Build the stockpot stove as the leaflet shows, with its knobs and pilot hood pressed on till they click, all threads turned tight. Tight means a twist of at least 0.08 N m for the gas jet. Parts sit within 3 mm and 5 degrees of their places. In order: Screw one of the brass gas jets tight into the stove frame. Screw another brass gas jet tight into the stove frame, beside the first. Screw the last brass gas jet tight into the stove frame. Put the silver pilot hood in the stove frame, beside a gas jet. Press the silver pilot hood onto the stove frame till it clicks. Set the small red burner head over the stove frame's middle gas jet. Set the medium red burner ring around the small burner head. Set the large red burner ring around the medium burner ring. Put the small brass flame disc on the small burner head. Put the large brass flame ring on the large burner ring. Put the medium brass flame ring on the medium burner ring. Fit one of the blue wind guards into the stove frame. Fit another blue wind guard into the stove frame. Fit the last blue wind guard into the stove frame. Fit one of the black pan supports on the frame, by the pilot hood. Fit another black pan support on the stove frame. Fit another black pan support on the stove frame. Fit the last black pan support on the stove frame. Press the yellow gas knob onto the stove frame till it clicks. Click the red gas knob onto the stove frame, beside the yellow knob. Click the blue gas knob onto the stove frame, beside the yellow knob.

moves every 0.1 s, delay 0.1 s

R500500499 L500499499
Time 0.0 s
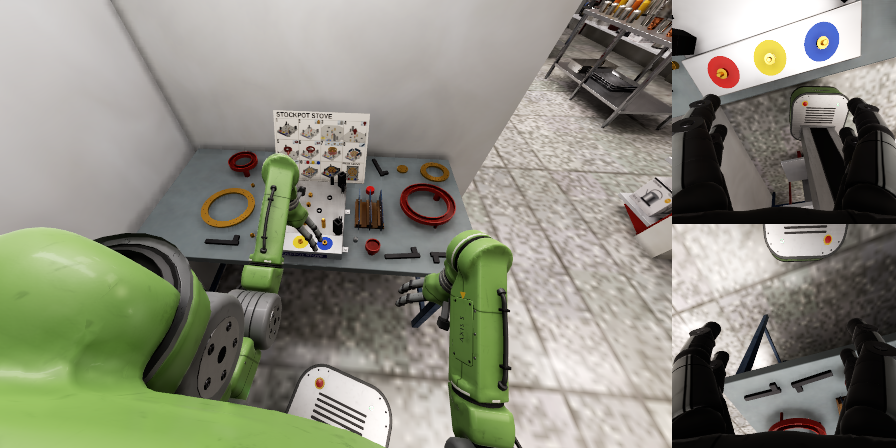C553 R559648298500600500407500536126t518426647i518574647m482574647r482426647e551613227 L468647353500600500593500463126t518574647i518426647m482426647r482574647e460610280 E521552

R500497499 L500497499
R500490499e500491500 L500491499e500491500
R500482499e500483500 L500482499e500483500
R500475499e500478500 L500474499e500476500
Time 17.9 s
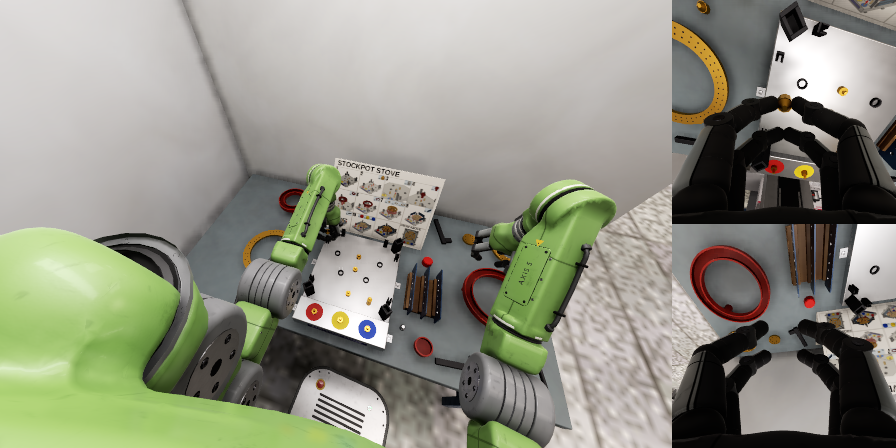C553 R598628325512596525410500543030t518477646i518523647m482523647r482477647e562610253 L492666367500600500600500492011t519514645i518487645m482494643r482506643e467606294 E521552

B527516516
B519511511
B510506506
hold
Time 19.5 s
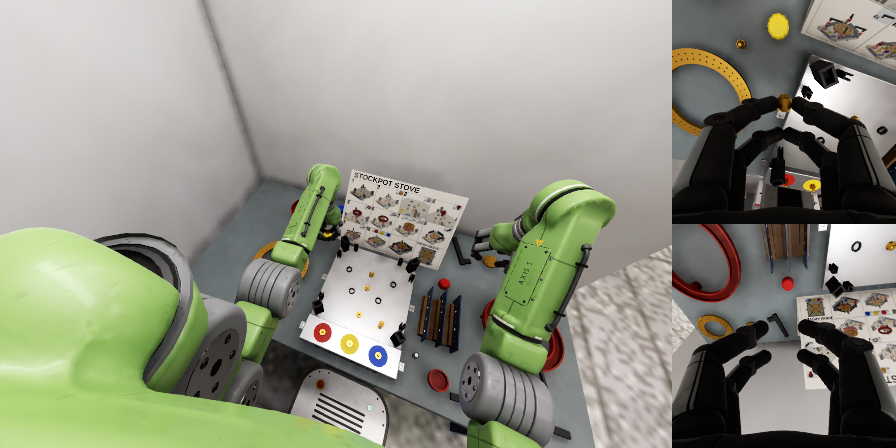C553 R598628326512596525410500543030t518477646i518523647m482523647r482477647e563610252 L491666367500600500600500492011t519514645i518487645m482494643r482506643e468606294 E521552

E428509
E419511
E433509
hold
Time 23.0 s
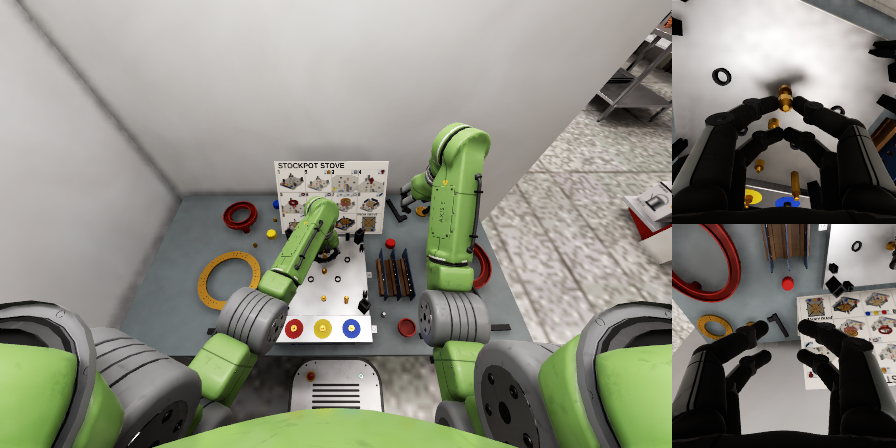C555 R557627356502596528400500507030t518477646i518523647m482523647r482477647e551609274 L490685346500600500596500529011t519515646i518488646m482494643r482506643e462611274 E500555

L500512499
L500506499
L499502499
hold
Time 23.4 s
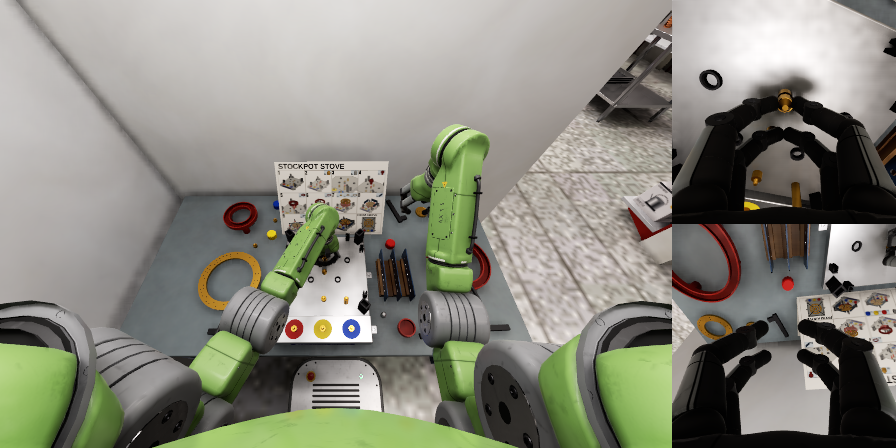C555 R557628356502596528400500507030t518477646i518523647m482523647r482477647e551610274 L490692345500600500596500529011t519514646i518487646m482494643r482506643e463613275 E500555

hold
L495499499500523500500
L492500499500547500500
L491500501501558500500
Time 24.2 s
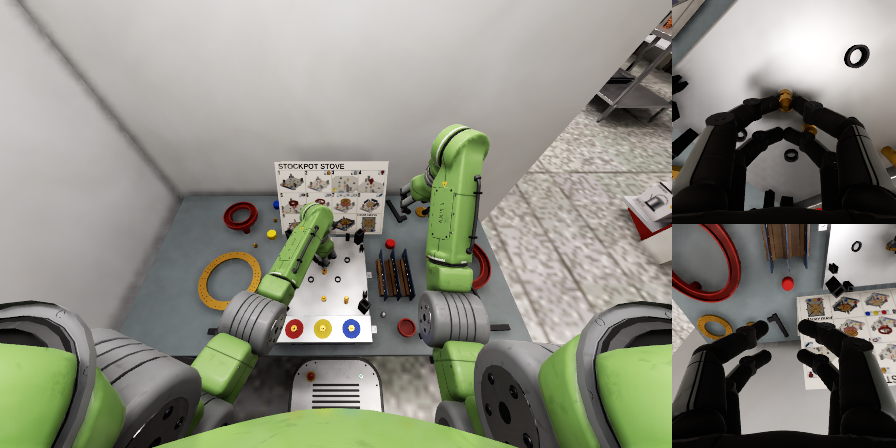C555 R557627356502596528400500507030t518477646i518523647m482523647r482477647e551610274 L486693347500600500573500431011t519514647i518488646m482494643r482506643e461616274 E500555

L496499507500559500500
L498499508500559500500
L500500508501559500500
Re500499501 L502499507501559500500e502508507
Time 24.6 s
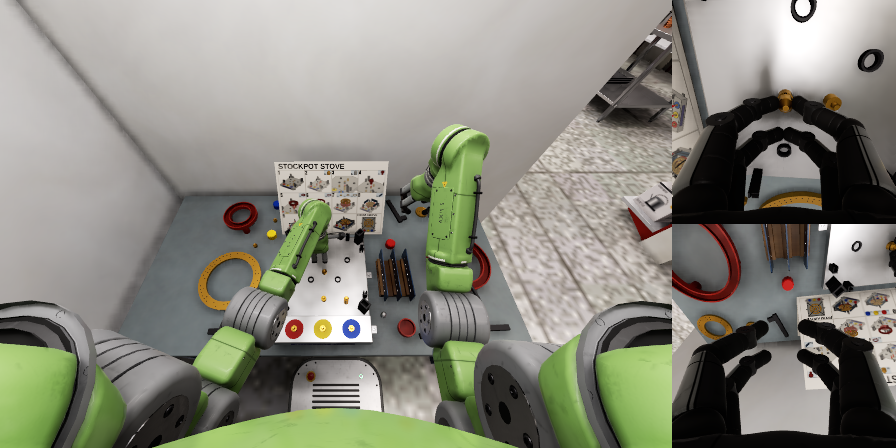C555 R557628356502596528400500507030t518477646i518523647m482523647r482477647e551610274 L485693350500600499497499400011t519515647i518488646m482494643r482506643e461618277 E500555

L504499507500559500500i501510495
L506500506500560500500
L507499504500560500500
L508499503501559500500i501510496
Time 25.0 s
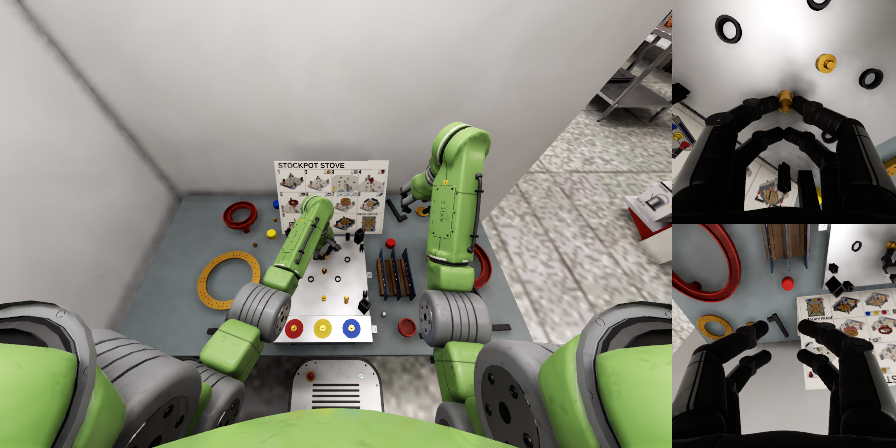C555 R557626356502596528400500507030t518477646i518523647m482523647r482477647e551608274 L487692353500600500423500436011t519514647i518488645m482494643r482506643e462620280 E500555

L508499501501559500500
L508499499500559500500i501511496
L508500497500559500500i501511496
L508500496500559500500i501511495
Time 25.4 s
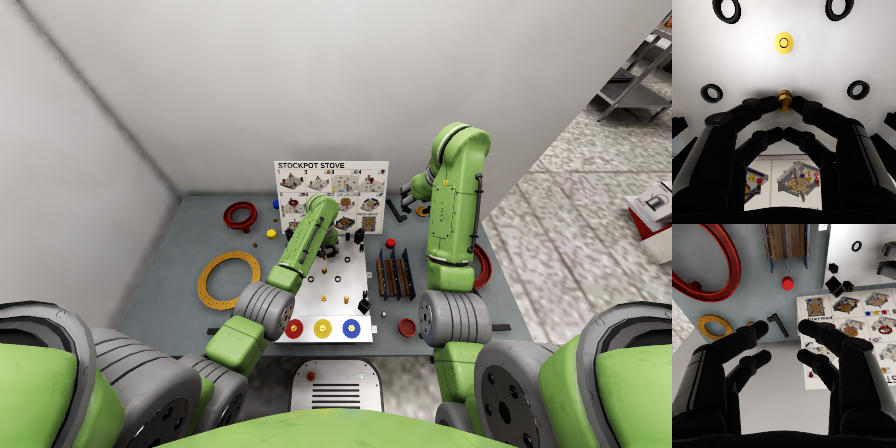C555 R557627356502596528400500507030t518477646i518523647m482523647r482477647e551608274 L489692354499600500400499505011t519514646i518487646m482494643r482506643e464621281 E500555

L507499494500559499500i501511495
L506499492500559499500i501511495
L504500491500559500500i501510496
L502500490500560500500i501510496
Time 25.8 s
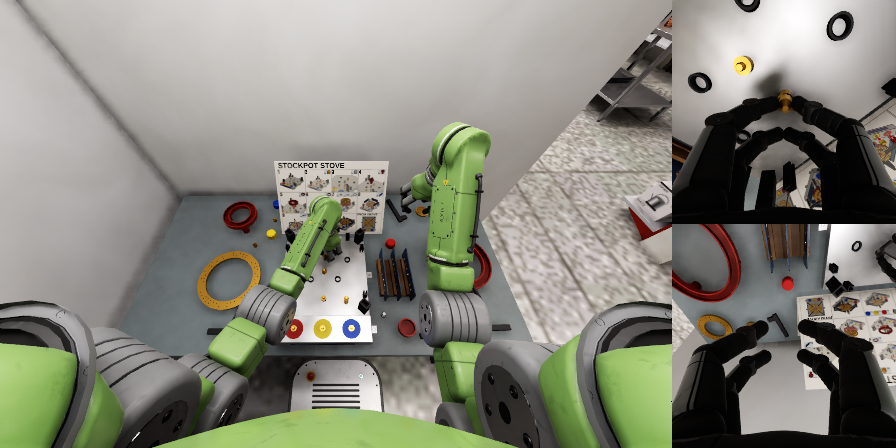C556 R557627356502596528400500507030t518477646i518523647m482523647r482477647e551608274 L493692351500600500446500584011t519514647i518488645m482494643r482506643e464624279 E500555

L501500490500560500500i502510496
L499500490500559500500i502510496
L497499491500555500500t499491496i502510496
L497499494500536500500i502510496
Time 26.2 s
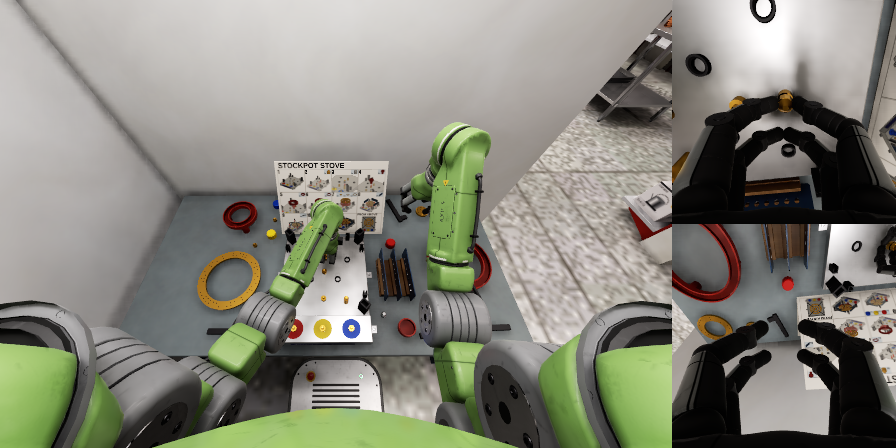C555 R557627356502596528400500507030t518477646i518523647m482523647r482477647e551608274 L493692348500600500517500599011t519514647i518488646m482494643r482506643e464626277 E500555

Li502510496
Li502510496
Li502510496
Lt500494497i501508497m500503499r500497499
L500499499500498500500t500498499i500503499m500501500r500499500
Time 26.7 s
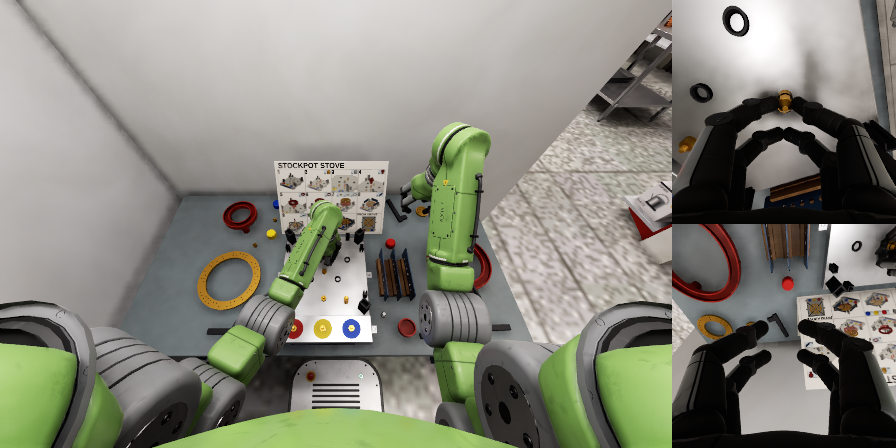C556 R557627356502596528400500507030t518477646i518523647m482523647r482477647e551608274 L493692347500600500547500588011t518514646i518487646m482494643r482506643e463628275 E500555

L500499499500495500500t500501500i500499500m500499500r500501500
L500499501500486500500t500501500m500499500r500501500
L501500502500474500500t500501500i500498500m500498500r500502500
L501500505500459500500t500502500i500497500m500497500r500503500
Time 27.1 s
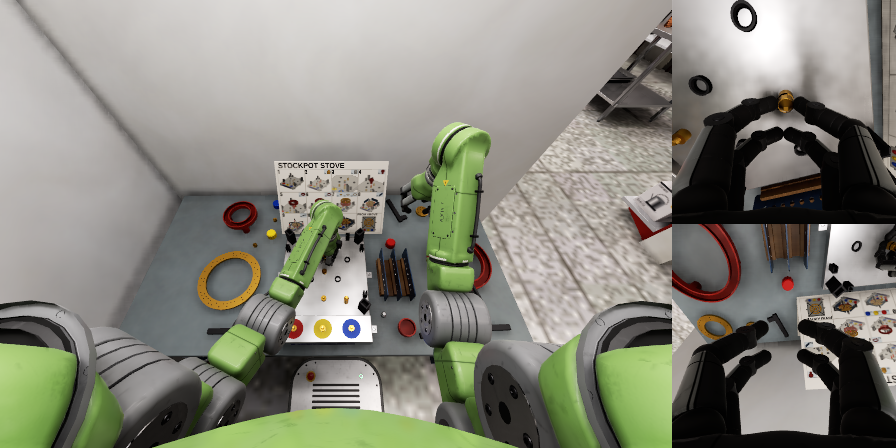C555 R557627356502596528400500507030t518477646i518523647m482523647r482477647e551608274 L493692348500600500534500594014t518517647i518486646m482492643r482508643e464627276 E500555

L501499507500447500500t500503500i500496500m500496500r500504500
L499499508500440500500
L497499508500438500500m500494502r500506502
L495499507500438500500i500498500m500493502r500507502
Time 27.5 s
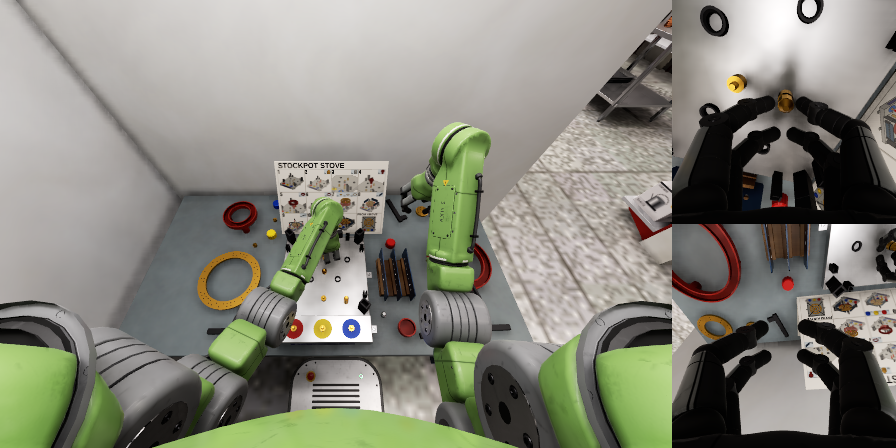C555 R557627356502596528400500507030t518477646i518523647m482523647r482477647e551608274 L493692350500600500471500596021t518519647i518483646m482489643r482511643e464624279 E500555

L494499506500439500500i500498501m500494502r500507502
L492499504500439500500m500495502
L491499503500439500500r500503501
L490499500500439501500
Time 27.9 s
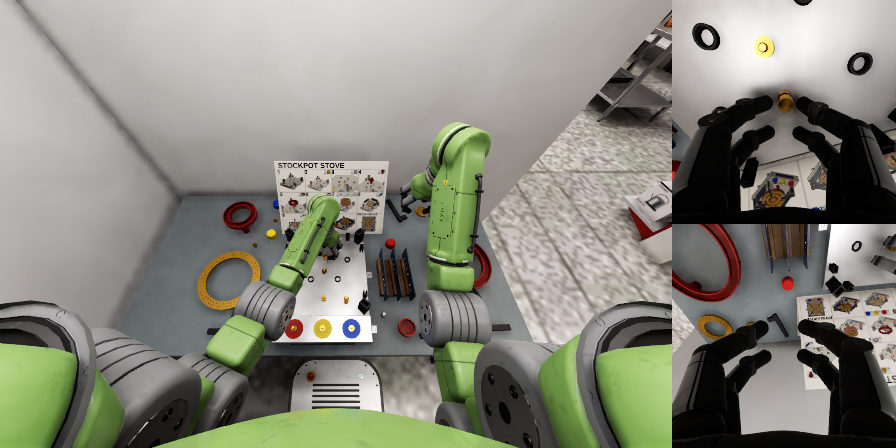C555 R557627356502596528400500507030t518477646i518523647m482523647r482477647e551608274 L490692353500600500404500528023t518520647i518480647m482481646r482518646e464621281 E500555

L491499499500439501500
L491499496500439500500
L491500494500439500500
L493500493500438500500
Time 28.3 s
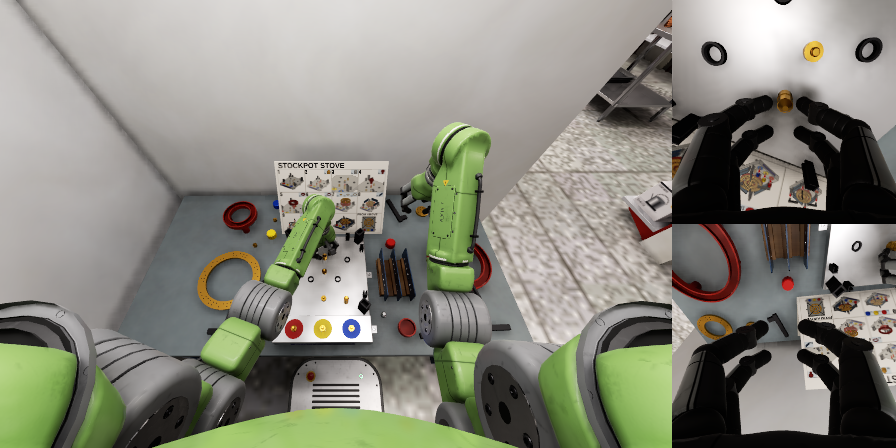C555 R557627356502596528400500507030t518477646i518523647m482523647r482477647e551608274 L487692353500600500417500445024t518520647i518480647m482481647r482519646e463619281 E500555

L494499492500438500500
L496499491500439500500
L498499490500439500500
L500500490500439500500
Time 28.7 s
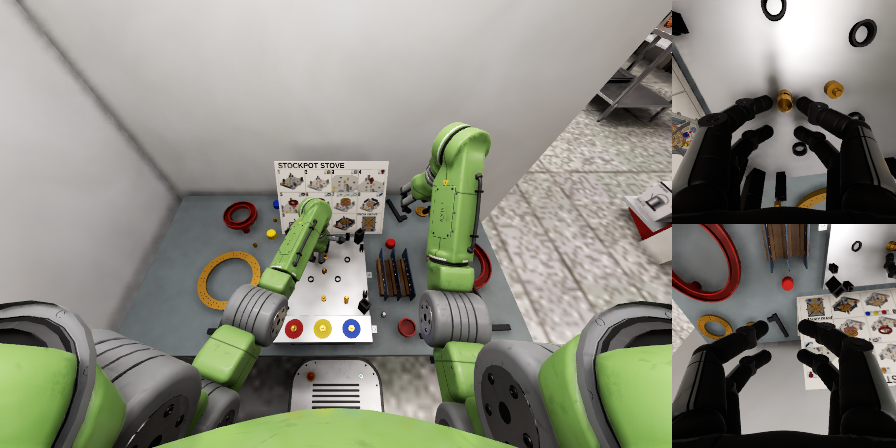C555 R557627356502596528400500507030t518477646i518523647m482523647r482477647e551608274 L485692350500600500490500401024t518520647i518480647m482481647r482519646e461616278 E500555

L501500490500439500500
L504499491500439500500
L506499492500438500500
L507500493500438500500
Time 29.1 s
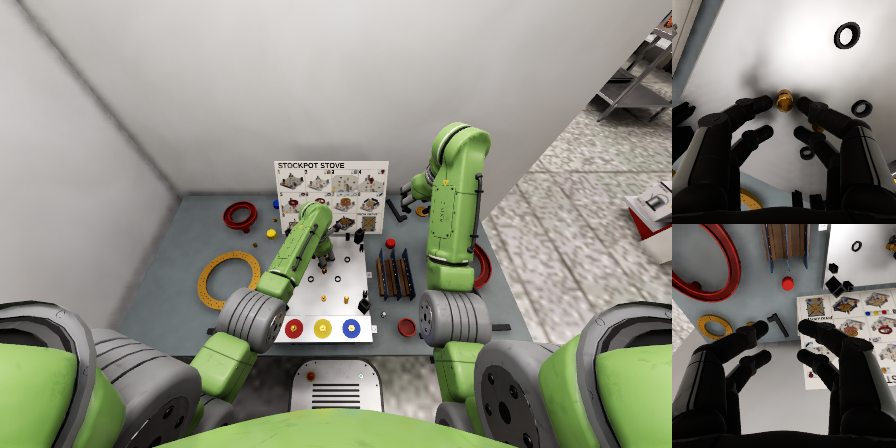C555 R557627356502596528400500507030t518477646i518523647m482523647r482477647e551608274 L486692346500600500569500428024t518520647i518480647m482481647r482519646e461614275 E500555

L508500495499439500500
L509499497500439500500
L508499499500443500500
L505500499500463500500
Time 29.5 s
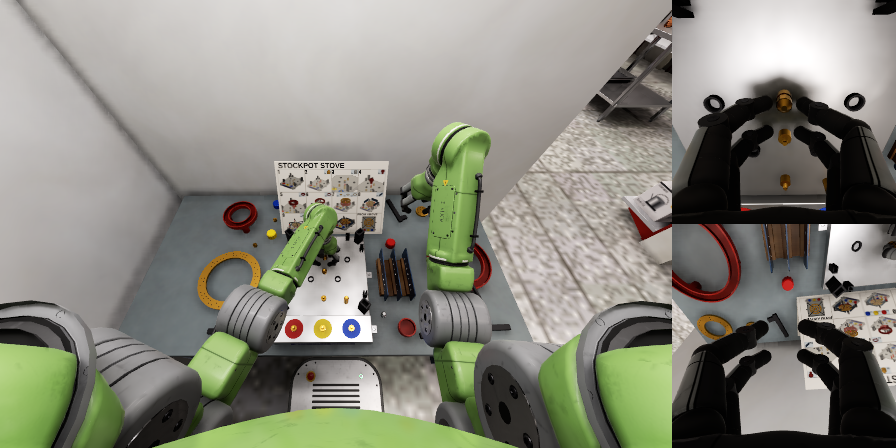C555 R557627356502596528400500507030t518477646i518523647m482523647r482477647e551608274 L489692345500600500600500507024t518520647i518480647m482481647r482519646e462610275 E500555

L502499500500485500500
L500499499
hold
hold
hold
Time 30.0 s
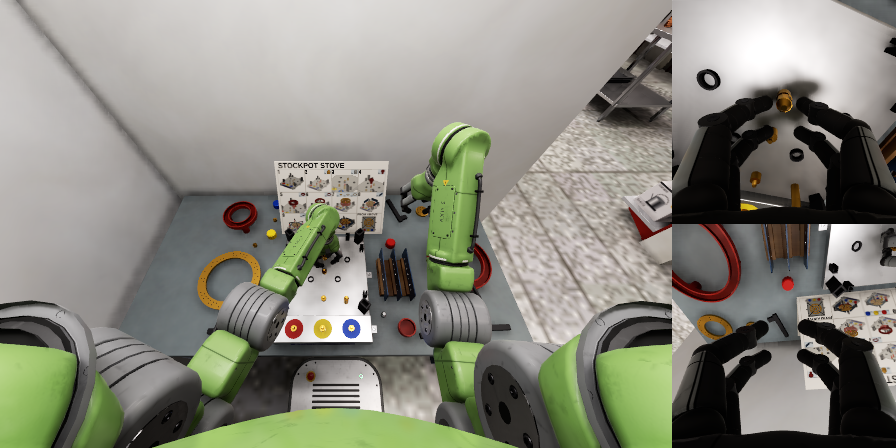C555 R557627356502596528400500507030t518477646i518523647m482523647r482477647e551608274 L490692345500600500596500529024t518520647i518480647m482481647r482519646e463609276 E500555

L500499499500501500500t500495500i500505500m500505500r500496500
L500499499500502500500e500503500
Re500500501 Lt500495500i500506500m500505500r500496500e500506499
L499500499500501500500t500495500i500506500m500505500r500496500
L500499499500501500500i500502500m500504500r500496500
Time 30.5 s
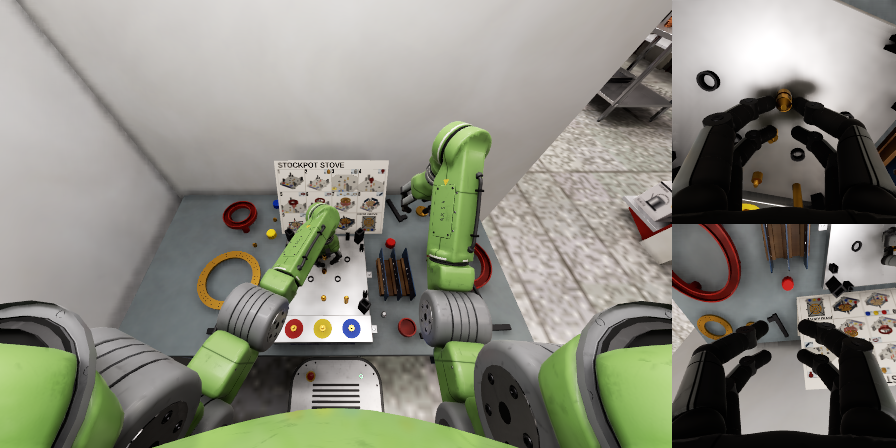C555 R557626356502596528400500507030t518477646i518523647m482523647r482477647e551608274 L490691345500600500596500527014t518515647i518485647m482485647r482516646e463609275 E500555

L500499499500502500500t500499499i500502499m500501499r500498500
L499500499500503500500t500494497i500510495m500508496r500494497
L499500499500507500500t500489495i500519492m500515493r500486494
L497499499500520500500t500485493i500523489m500519491r500482491
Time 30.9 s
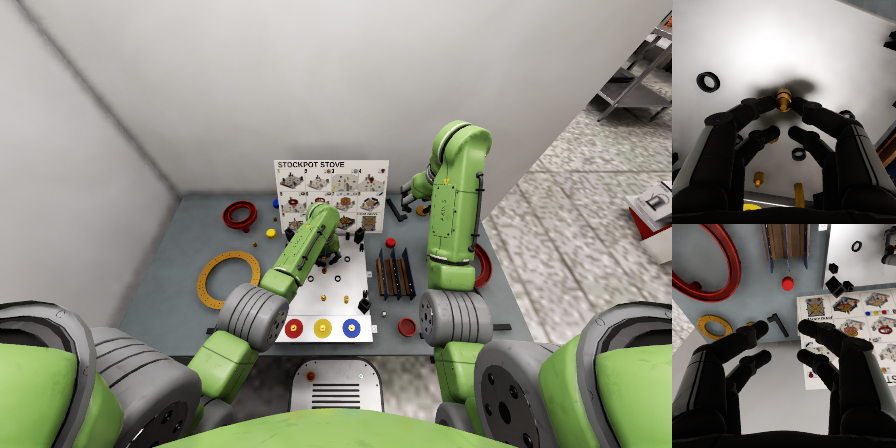C555 R557626356502596528400500507030t518477646i518523647m482523647r482477647e551608274 L490691345500600500597500525012t518513646i518486647m482489645r482512646e463610275 E500555

L494498499500535499500
L492498500500548499500i500523490r500487494
L491498502501556500500m500512494
L491499504501559500500
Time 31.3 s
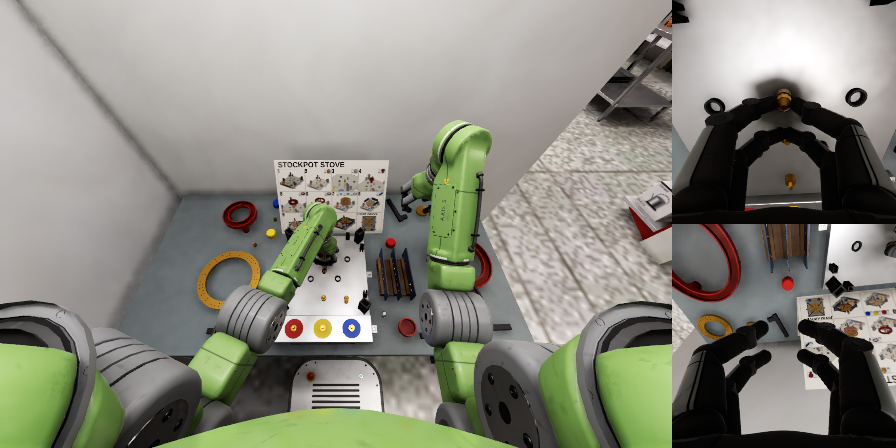C555 R557626356502596528400500507030t518477646i518523647m482523647r482477647e551608274 L489691345500600499600500490010t518512646i518487646m482496643r482507643e462611275 E500555

L493499505501560500500
L495498506500560500500
L496499507500560500500
L498499508500560499500
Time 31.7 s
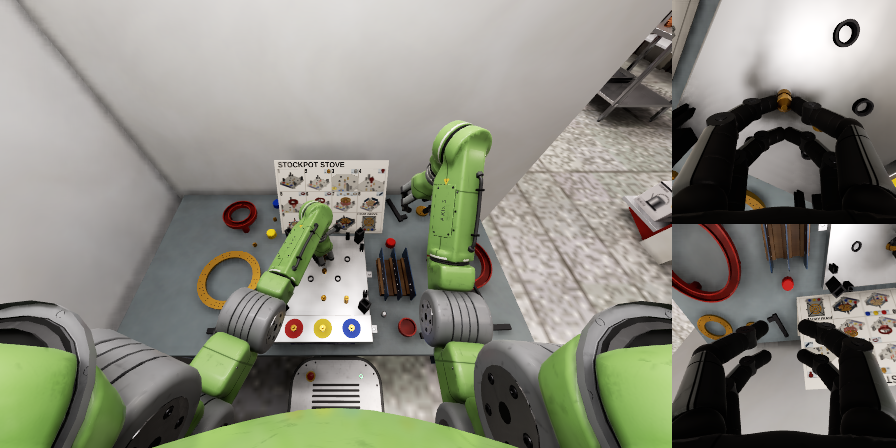C555 R557626356502596528400500507030t518477646i518523647m482523647r482477647e551608274 L485691347500600500559500420010t518513646i518487647m482496643r482507643e461614275 E500555

L500498508500560499500
L502499508501560500500
L504499508501560500500
L505498506500560500500
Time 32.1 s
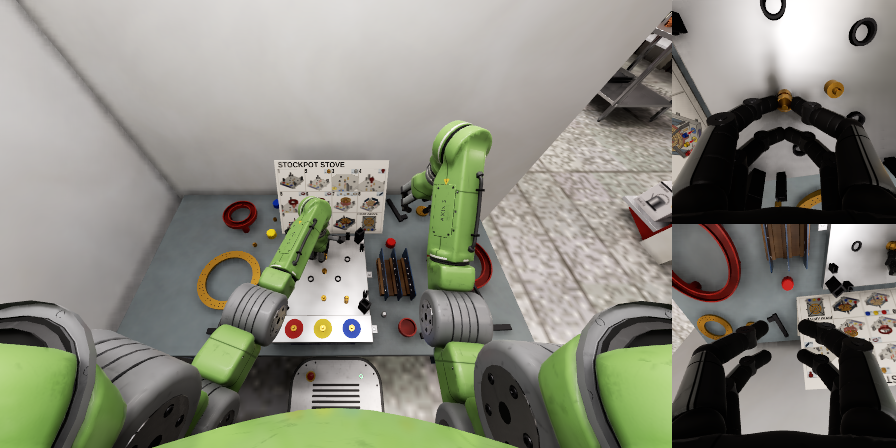C555 R557626356502596528400500507030t518477646i518523647m482523647r482477647e551608274 L485691350500600499478499402010t518513646i518487647m482496643r482507643e462616278 E500555

L507499505500560500500
L508499503500560500500
L508498502500559499500
L509499500500559499500
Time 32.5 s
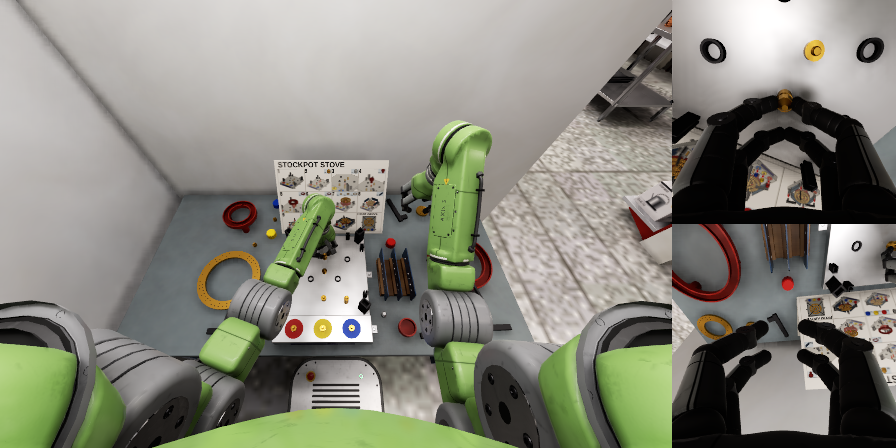C556 R557626356502596528400500507030t518477646i518523647m482523647r482477647e551608273 L487691353499600500407499462010t518513646i518488647m482496643r482507643e463617281 E500555

L509499498500560500500
L508499496501560500500
L508499494501560500500
L506499493500559500500
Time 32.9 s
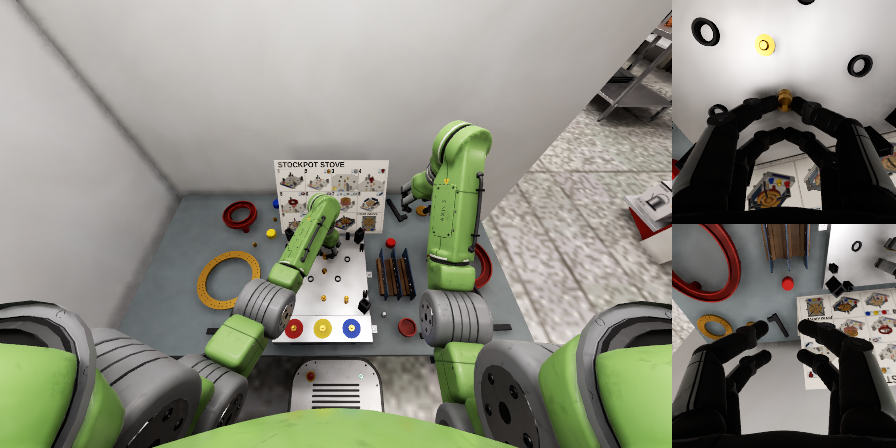C556 R557626355502596528400500507030t518477646i518523647m482523647r482477647e551608274 L491691353500600500410500545010t518513646i518488647m482496643r482507643e464620281 E500555

L505499492500560500500
L503499491500560500500
L501499490500560500500
L499499490500560500500
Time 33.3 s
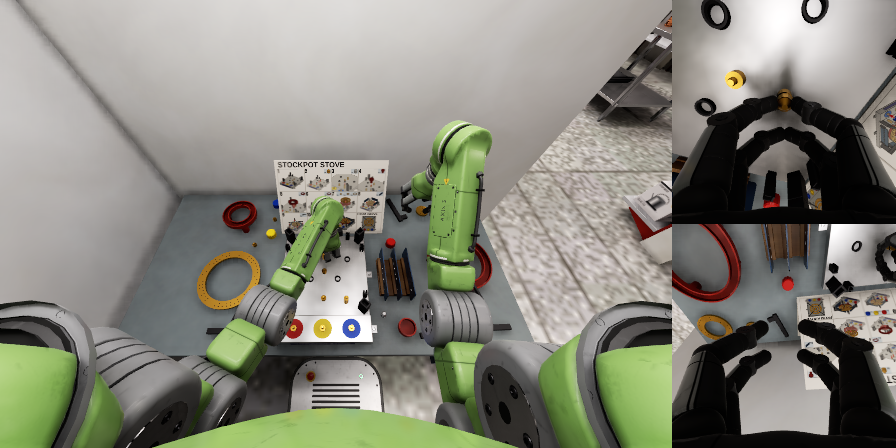C555 R557626356502596528400500507030t518477646i518523647m482523647r482477647e551608274 L493691350500600500475500597010t518513646i518487647m482496643r482507643e464623279 E500555

L498499491500556500500
L498499494500536500500
L499499497500514500500
hold
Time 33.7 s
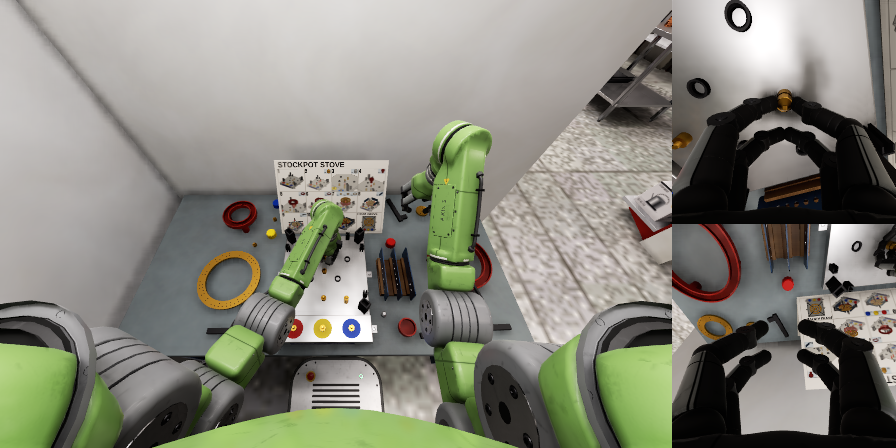C555 R557626356502596528400500507030t518477646i518523647m482523647r482477647e551608274 L493691347500600500545500589010t518513646i518487647m482496643r482507643e464625276 E500555

hold
L500499500500498500500t500492497i500511495m500506497r500494497
L500499500500495500500t500501500i500501500m500501500r500499500
L501499501500485500500i500499500m500499500r500501500
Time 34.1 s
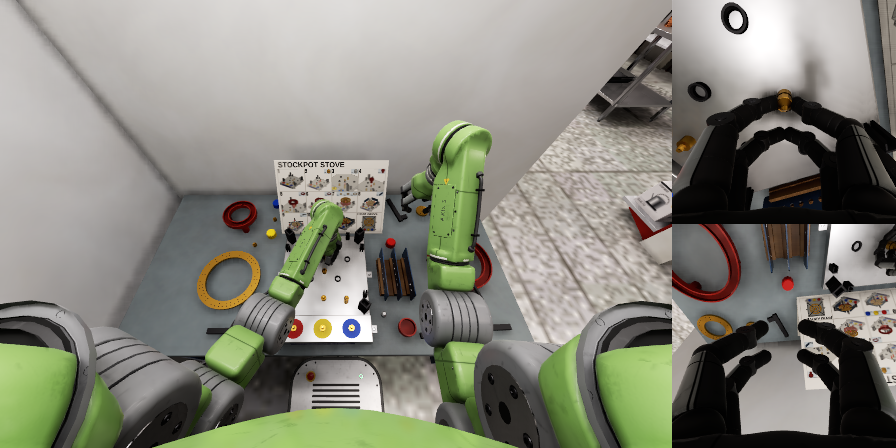C555 R557626356502596528400500507030t518477646i518523647m482523647r482477647e551608274 L493691347500600500546500589010t518513646i518487647m482496643r482507643e464625276 E500555

L501499503500474500500t500502500i500499500m500499500r500501500
L501499506500459500500t500502500i500499500m500498500r500502500
L500499507500447500500t500502500i500498500m500497500r500502500
L498499508500441500500t500505500i500495499m500491501r500507501
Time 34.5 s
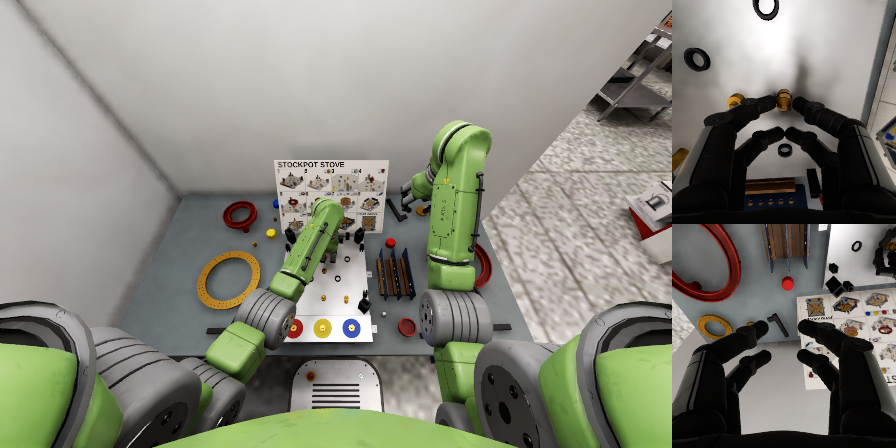C555 R557626356502596528400500507030t518477646i518523647m482523647r482477647e551608274 L494691349500600500502500600016t518516647i518484647m482493644r482509644e464624278 E500555

L496499508500439500500t500503500m500490502r500508502
L494499507500438500500m500491502r500508502
L493500505500438500500i500499500m500494502
L492500503500439500500r500503501
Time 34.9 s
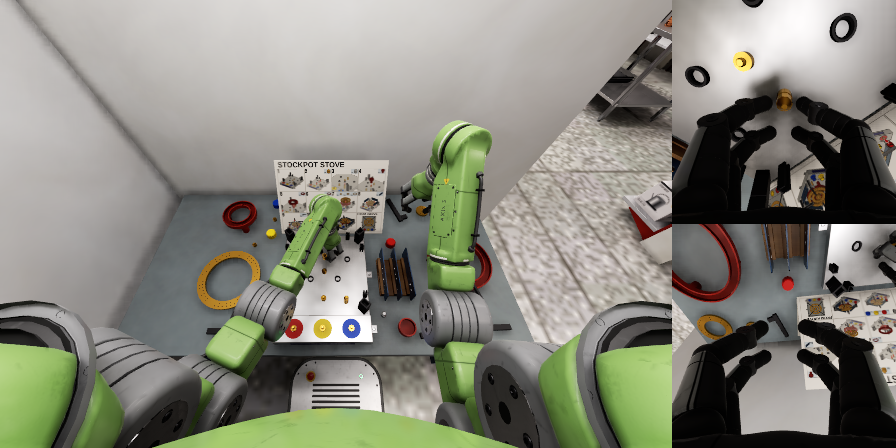C555 R557626356502596528400500507030t518477646i518523647m482523647r482477647e551608274 L492691353500600500425500566024t518520647i518480646m482483645r482517646e464620281 E500555

L491499502500439501500m500498501
L490499500500439501500
L490499498500439500500m500499500r500501500
L491500496500439500500
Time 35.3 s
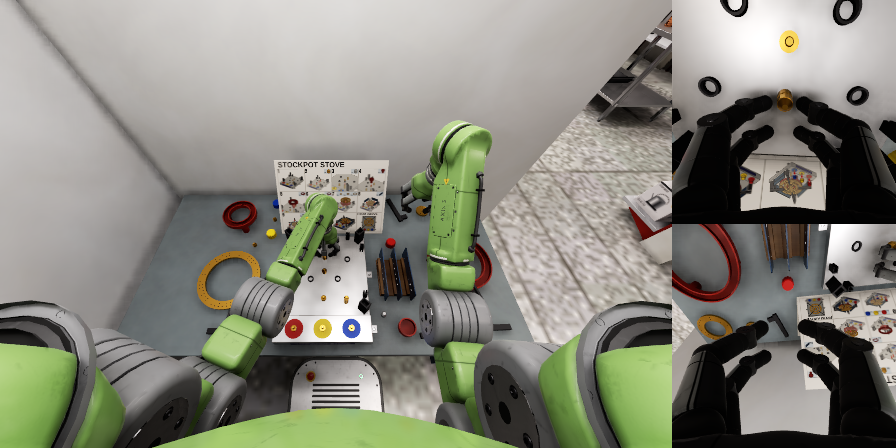C555 R557626356502596528400500507030t518477646i518523647m482523647r482477647e551608274 L488691354500600500401500485024t518520647i518480647m482481647r482519647e464617282 E500555

L492499494500439500500
L493499492500438500500
L494499492500438500500
L496500491500439500500
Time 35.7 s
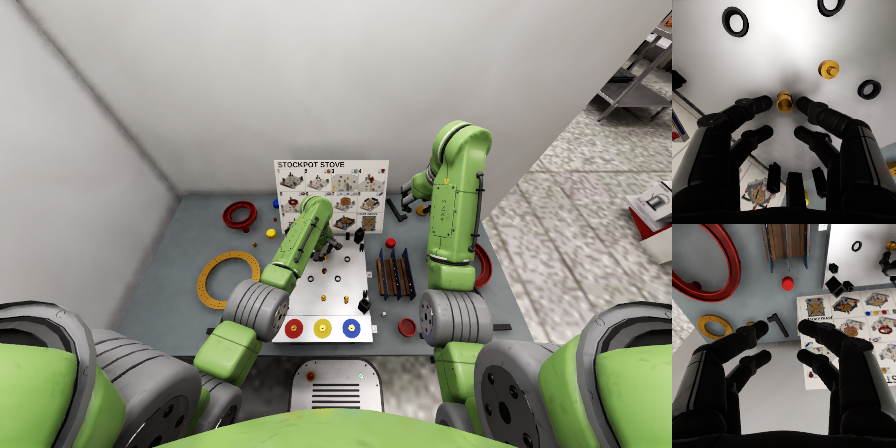C555 R557626356502596528400500507030t518477646i518523647m482523647r482477647e551608274 L485691351500600500448500414024t518520647i518480647m482480646r482520646e462615279 E500555

L498500490500439500500
L500499489500439500500
L502499490500439500500
L504499491500439500500
